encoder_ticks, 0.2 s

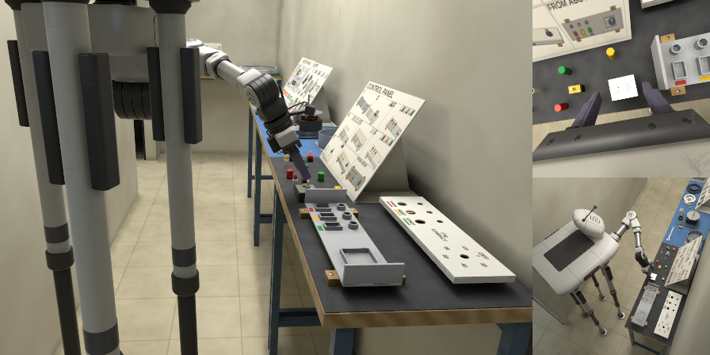R joints -14 101 92 146 113 69 -72, 425 -339 79, 19 -45 -88, -92 -39 0, 72. Torso joints 606. Base. Camera -611 -528 405, 91 25 -32, 27 -96 3
1891,3198,3091,3707,3332,2830,1231,72,606,0,0,2048

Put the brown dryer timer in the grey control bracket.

1914,3178,3137,3685,3379,2824,1225,72,606,0,0,2048
